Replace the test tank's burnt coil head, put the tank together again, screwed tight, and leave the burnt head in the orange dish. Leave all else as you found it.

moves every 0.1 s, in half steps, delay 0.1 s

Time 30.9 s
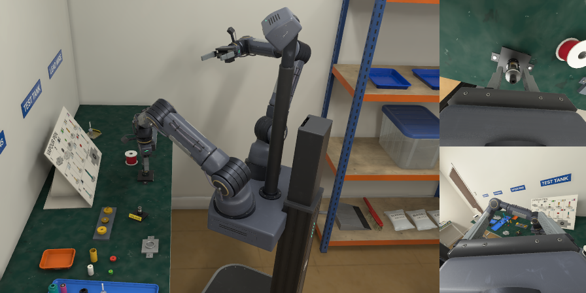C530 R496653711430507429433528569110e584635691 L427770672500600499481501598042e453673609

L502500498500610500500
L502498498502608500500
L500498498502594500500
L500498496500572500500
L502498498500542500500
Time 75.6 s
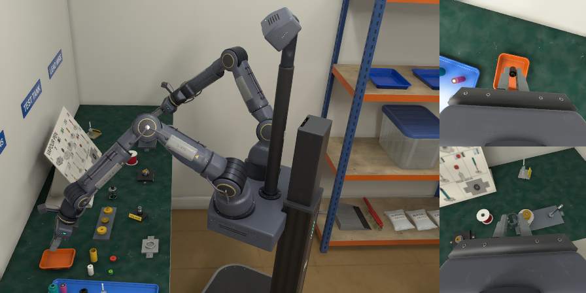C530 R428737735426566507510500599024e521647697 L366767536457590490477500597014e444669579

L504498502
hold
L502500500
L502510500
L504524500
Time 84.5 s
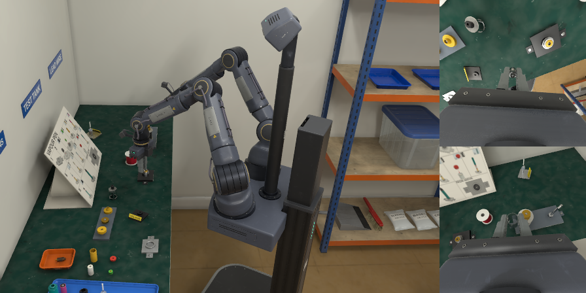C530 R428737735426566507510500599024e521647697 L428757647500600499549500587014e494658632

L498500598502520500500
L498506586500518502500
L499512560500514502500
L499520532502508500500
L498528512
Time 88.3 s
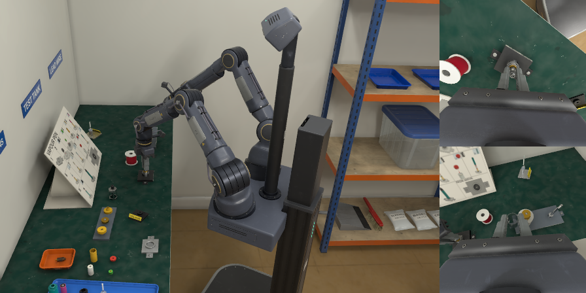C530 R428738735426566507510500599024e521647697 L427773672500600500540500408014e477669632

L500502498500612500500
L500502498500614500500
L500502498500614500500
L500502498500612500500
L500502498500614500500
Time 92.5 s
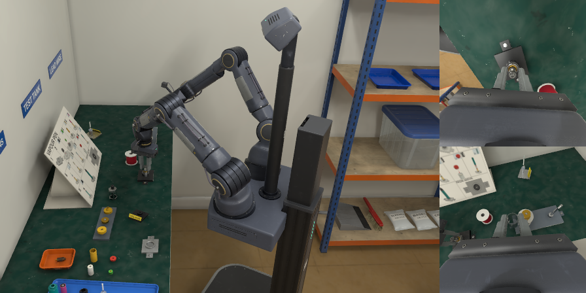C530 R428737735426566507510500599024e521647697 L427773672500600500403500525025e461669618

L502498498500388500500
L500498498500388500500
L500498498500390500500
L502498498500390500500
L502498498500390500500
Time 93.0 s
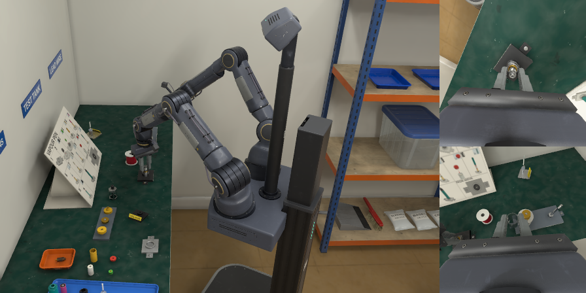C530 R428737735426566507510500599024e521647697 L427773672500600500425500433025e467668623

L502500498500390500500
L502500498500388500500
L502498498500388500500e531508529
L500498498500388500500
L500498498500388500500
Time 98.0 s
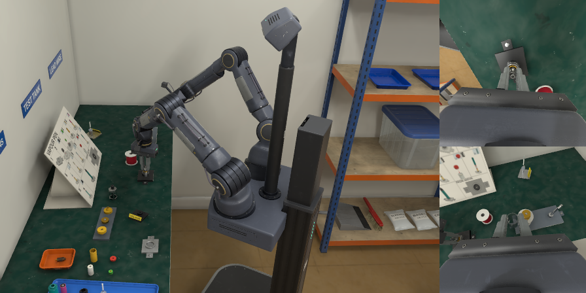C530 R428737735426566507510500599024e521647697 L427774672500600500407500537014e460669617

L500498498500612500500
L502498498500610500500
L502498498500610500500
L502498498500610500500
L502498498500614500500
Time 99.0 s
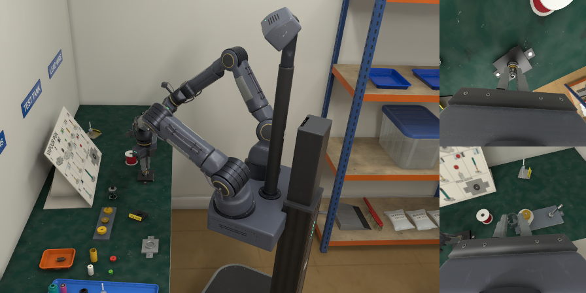C530 R428737735426566507510500599024e521647697 L427774672500600500563501577014e450676608

hold
hold
L502498498500500500500
hold
L502498498500500500511
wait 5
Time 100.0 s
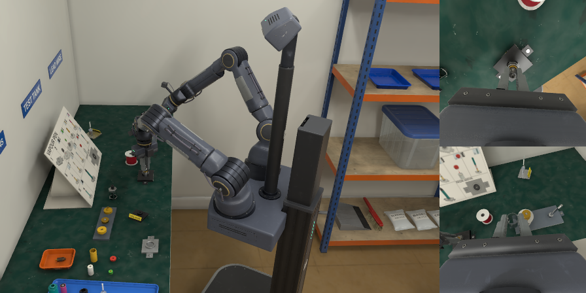C530 R428737735426566507510500599024e521647697 L427774672500600500572500569014e449676608

hold
hold
L500500498500496500500
L500500498500470500500
L500498498500440500500
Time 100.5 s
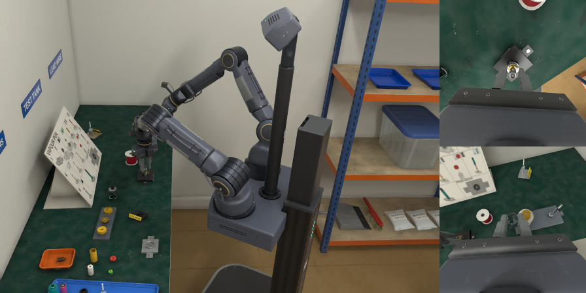C530 R428737735426566507510500599024e521647697 L427774672500600500570500571025e449676608

L502496498502414500500
L502498498502400500500
L502500498500390500500
L500498500500390500500
L500498500500388500500
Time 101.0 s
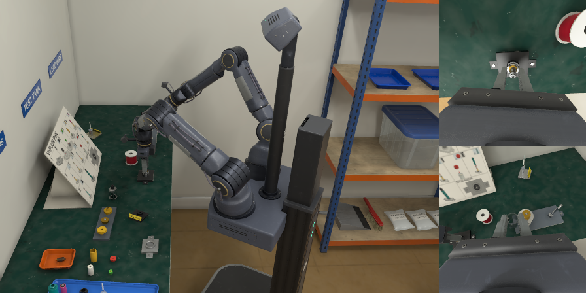C530 R428737735426566507510500599024e521647697 L427774672500600500496500600025e453674611

L500498498500388500500
L502498498500388500500
L502498498500390500500
L502498498500388500500
L502498498500390500500
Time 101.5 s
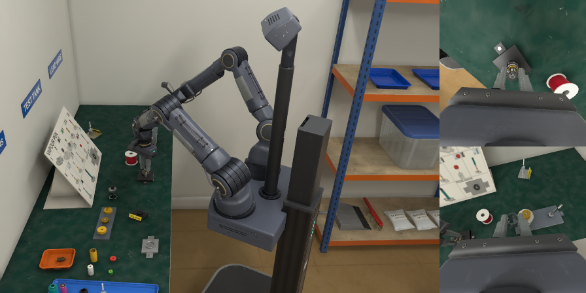C530 R428737735426566507510500599024e521647697 L427774672500600500415500553025e458670615

L502498498500388500500
L502500498500390500500
L502498498500390500500
L500498498500390500500
L500498498500390500500
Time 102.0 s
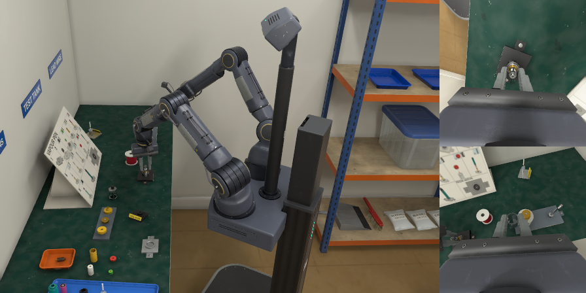C530 R428737735426566507510500599024e521647697 L427774672500600500410500457025e464668621

L502500498500390500500
L502498498500388500500
L502498498500390500500
L500498498500388500500e531506529
L500500498500388500500
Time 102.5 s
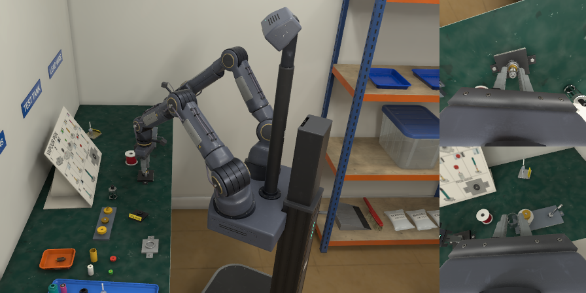C530 R428737735426566507510500599024e521647697 L427774672500600500484500401025e471668627

L500500498500388500500
L502498498500390500500
L502498498500388500500
L502498498500390502500
L500498498500388502500
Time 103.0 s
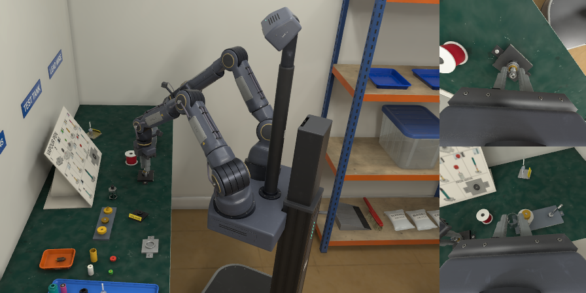C530 R428737735426566507510500599024e521647697 L427774672500600500574500433025e478670633

L502500498500390500500
L502500496502388500500
L502498498500390500500
L500498496500390500500
L500498498500392500500
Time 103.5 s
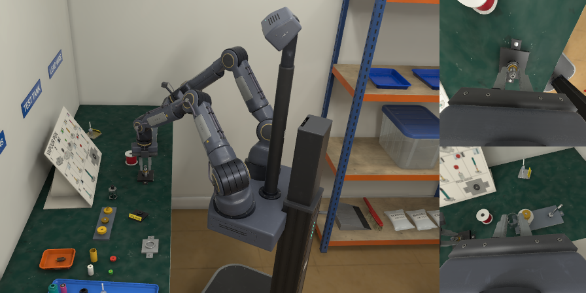C530 R428737735426566507510500599024e521647697 L427774672500600500597500524025e484673639

L502500498500408502500
L502498498500428502500e518518516
L502498498500458500500
hold
hold
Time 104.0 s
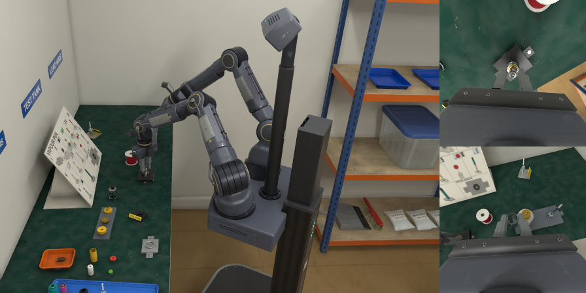C530 R428738735426566507510500599024e521647697 L427774672500600500565500576025e489676642

L500500498500500500475
hold
hold
L502498496
hold
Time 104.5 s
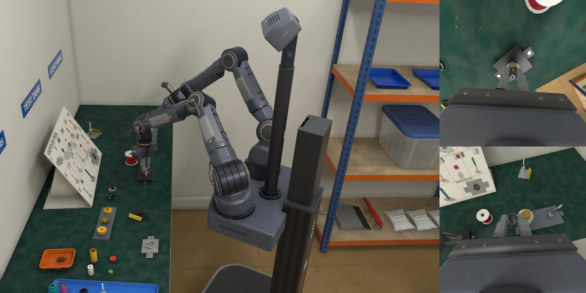C530 R428737735426566507510500599024e521647697 L427774672500600500564500577014e489677643

hold
L502498496500506500500
L502498496500530500500
L502498496500560500500
L502498496500586500500
L502498496500604500500
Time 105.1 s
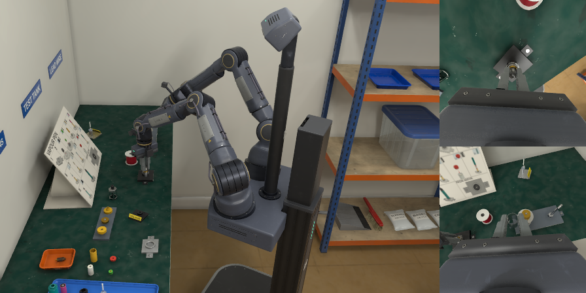C530 R428738735426566507510500599024e521647697 L427774672500600500579500562014e488675642

L502498496500610500500
L502498496500614500500
L500498496500612500500
L500498496500614500500e474490481
L500498496500610500500
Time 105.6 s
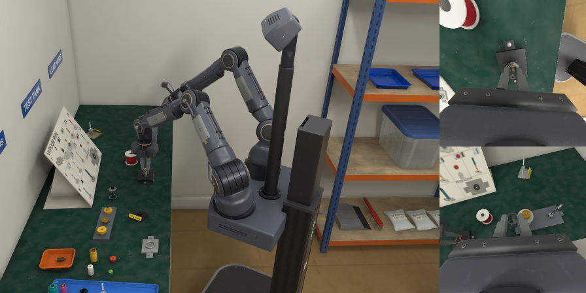C530 R428737735426566507510500599024e521647697 L427774672499600500596500472014e482671636

L500498496500610500500
L500498496500612500500
L500498496500610500500
L500498498500612500500
L498498498500612500500
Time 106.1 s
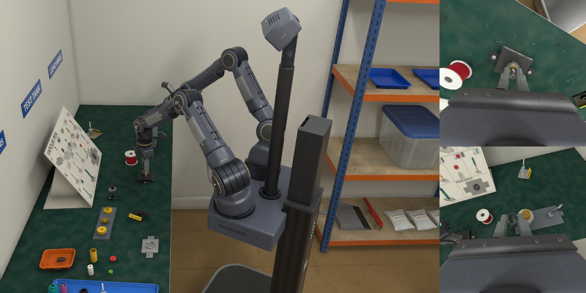C530 R428737735426566507510500599024e521647697 L427774672500600500531500405014e475668631

L498498498500610500500
L498498498500612500500
L498498498500612500500
L498498498500610500500
L500498500500610500500e478506484
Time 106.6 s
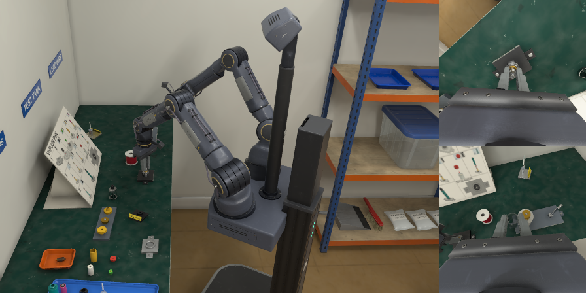C530 R428737735426566507510500599024e521647697 L427774672500600500437500422014e468668624

L500498500500614500500
L500498500500610500500
L500498500500610500500
L500498500500612500500
L500498500500610500500
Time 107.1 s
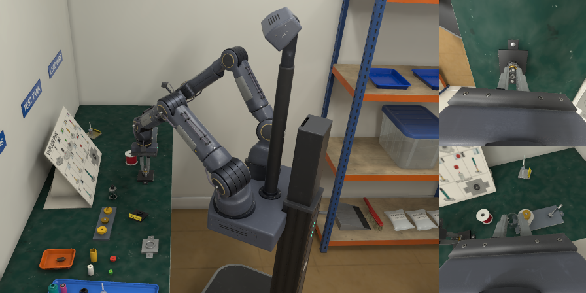C530 R428737735426566507510500599024e521647697 L427774672500600500400500509014e462669619

L502498500500610500500
L502498500500612500500
L502498500500614500500
L502498500500612500500
L502498500500612500500
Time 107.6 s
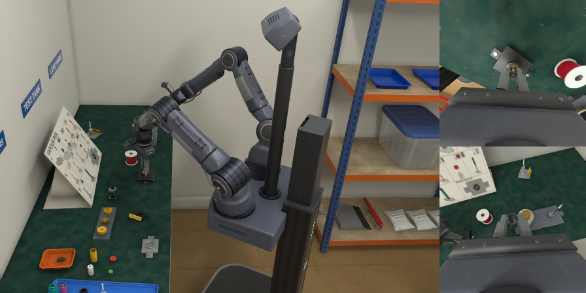C530 R428737735426566507510500599024e521647697 L427774672500600500452500588014e456672614

L502498498500606500500
L502498498500592500500
L502498498500576500500
L502498498500564500500
L502498498500560500500
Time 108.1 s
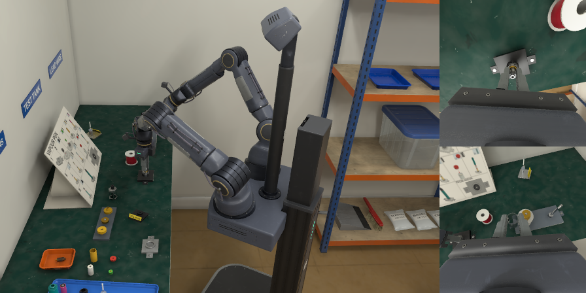C530 R428737735426566507510500599024e521647697 L427774672500600500535500594014e451675609

L502498498500556500500
L502498498500550500500
L502498498500532500500
hold
hold
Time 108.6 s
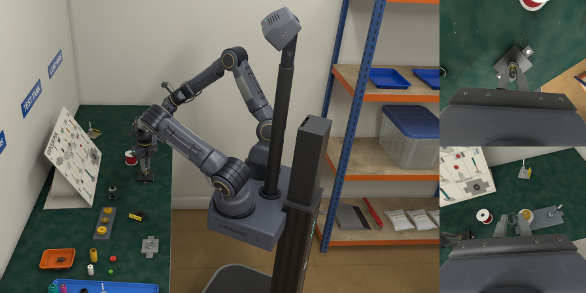C530 R428737735426566507510500599024e521647697 L427774672500600500572500570014e449677607

L502498498500500500520
hold
hold
hold
hold
hold
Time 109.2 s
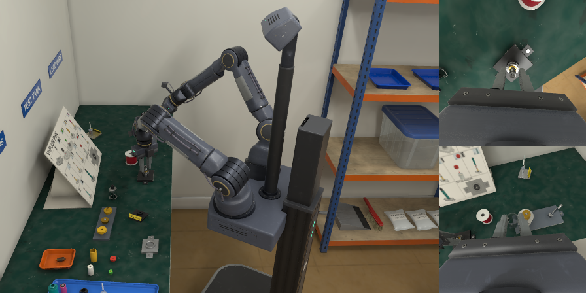C530 R428737735426566507510500599024e521647697 L427774672500600500572500569034e449677607

L500496498
L500484498
L502468498500496500500
L502452498500482500500
L502444498500462500500
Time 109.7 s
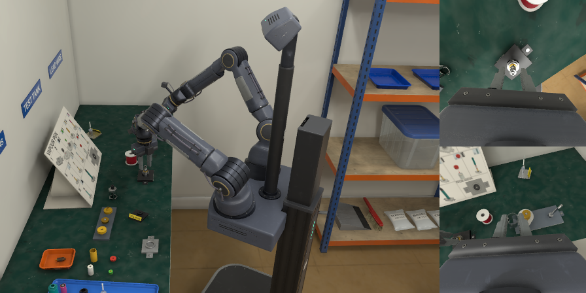C530 R428737735426566507510500599024e521647697 L427770672500600500571500571034e450675607

L500446498500436500500
L498452496502414500500
L492460484500400500500
R502498496 L483468472500396500521
R500500480496498500500 L473476457500392500500
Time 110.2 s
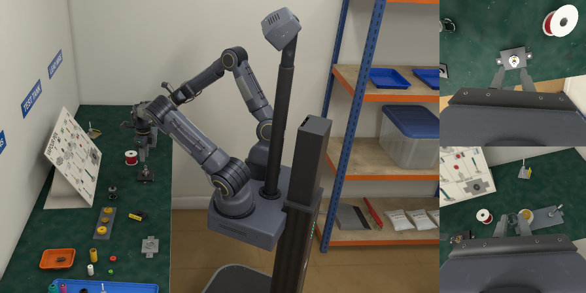C530 R428737735426566507510500599024e521647697 L426758670500600500511500599034e454667606

R499504460494496498500 L465482445500392500500
R498508430492488496500 L459486435500392500500
R498510406492482496500 L456492431500392500500
R495510388494474496500 L456496433500394500500
R495512380500466496500 L454498431500392500500
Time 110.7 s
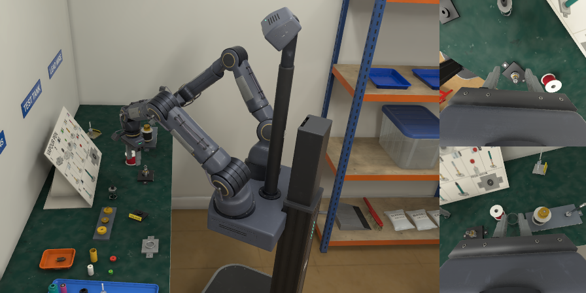C530 R428739720427568497501506600024e521646695 L416755656500600500426500567055e456660600

R495514376506456500500 L454498431500390500500
R497514378510452504500 L456498433500394500500
R497514378510454506500 L457498435500392500500
R497516380506458506500 L457498437500392500500e502498500
R498530392502466504500e470520497 L463502443500394500500e502502506
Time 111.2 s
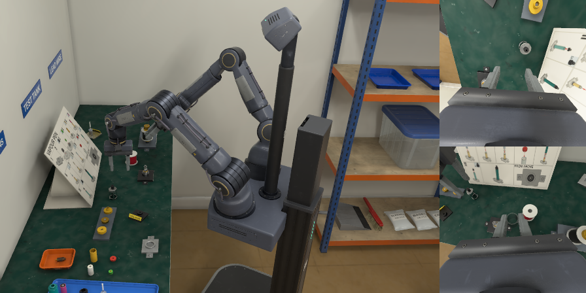C530 R426743689432568475464499593024e519646693 L404754639500600500402500478055e457657595

R498544410498474504500e464530505 L471506455500400500500e500506508
R499556438496484502500 L481512470500418500500
R501560466496492502500 L490516482498440500500
R502558482 L496522492498464500500
R502550492 L500528498
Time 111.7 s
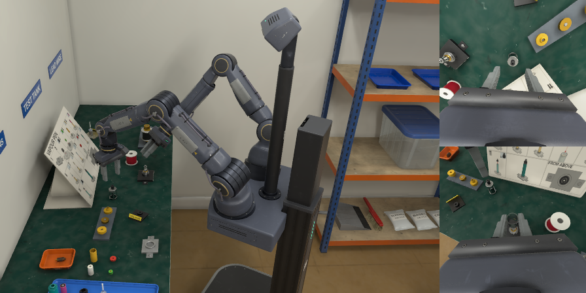C530 R425756672435566462449500586024e511653695 L398757630500600500441500419055e457658597

R502532498 L502524500
R502520500 L504516498500500502500
L504506498
hold
hold
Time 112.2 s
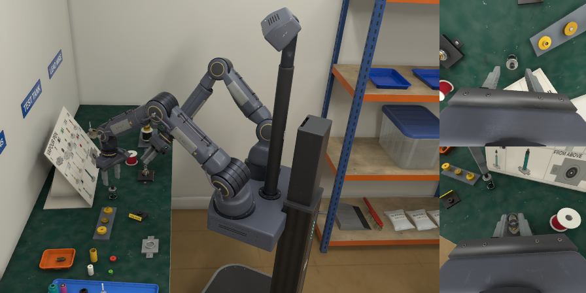C530 R425763671435566462449500586024e508659699 L398762630500600500444499417055e456660598

L502500500
hold
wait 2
R504512500 L502512500
R504526500 L502528500
R502536500 L502548500
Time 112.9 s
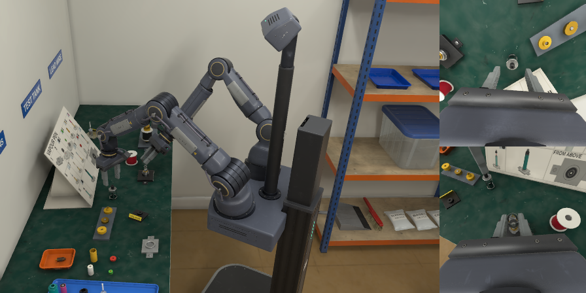C530 R425763671435566462449499586024e507660699 L398763630499600500444499417055e455661599

R502534498 L502554500
R502528498 L502552500502500498500
R502520500 L502540500
R502512500 L502528500
R502508500 L502516500500500502460
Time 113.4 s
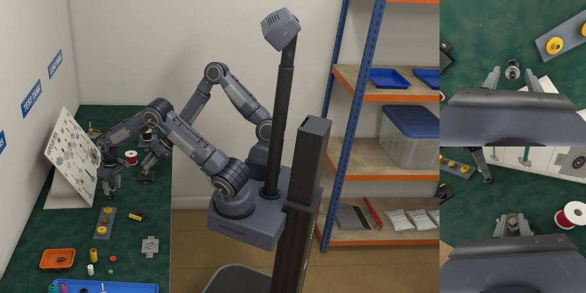C530 R425771671435566462449500586024e504665701 L398776631501600500444501417055e451667601

R502506498 L502506500500500502460
R502508498 L502500498500500500460
hold
L502498500500500500460
L502498500500500500465
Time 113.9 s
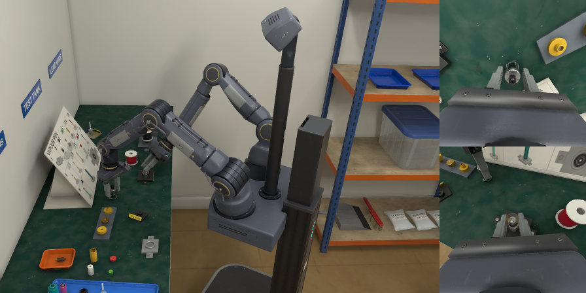C530 R425772671435566462449500586024e503667701 L398778630500600500444500417035e451669601

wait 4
R502498500500500500500
hold
hold
hold
R502498498500500500526
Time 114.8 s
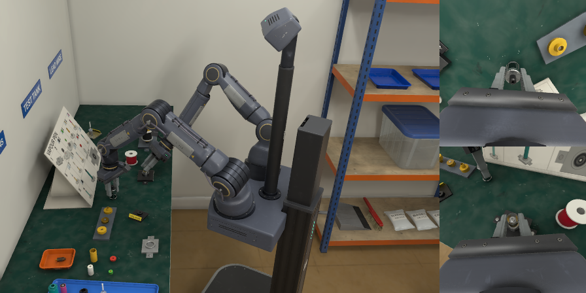C530 R425772671435566462449500586024e503666701 L398778630500600500444500417031e451669601

hold
hold
hold
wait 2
R504496502 L502494500
R514486506 L502478500
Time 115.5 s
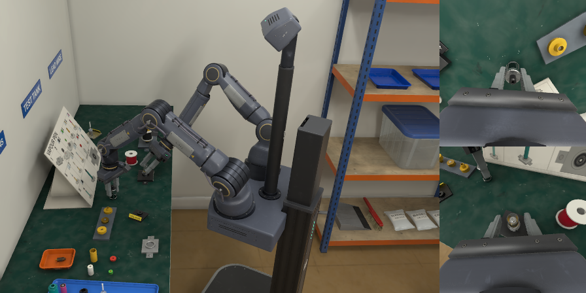C530 R425772671435566462449500586050e503666701 L398778630500600500444500417031e451669601

R524468515 L502460500500492500500
R537446525502500500500 L502442498500476500500
R539432541504502498500 L502432500500456500500
R533430559504508498500 L504426502500432500500
R520436580504516498500 L508428510500410500500
